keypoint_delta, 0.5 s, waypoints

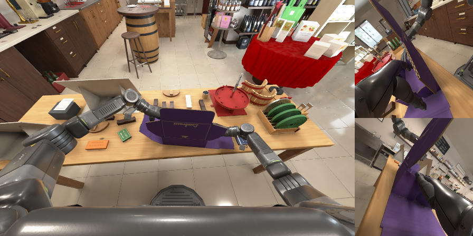R 180 649 364, -58 81 6, -79 -57 23, 27, tips 50 105 75, 26 141 101, 4 153 102, -18 145 97, -40 123 85. L -83 541 371, 20 97 -11, -97 21 8, 96, tips 15 12 123, 23 -106 124, 6 -106 125, -10 -40 66, -21 -39 59. Base. Head 0 52. Camera 1464, 0 78 62, 100 0 0

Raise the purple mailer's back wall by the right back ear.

R500504501507503493499499497t499500500i500503496m500500500r501500500l498495505 L500500501t500500500i499500501m500501500r500500500l500500500 B500500500
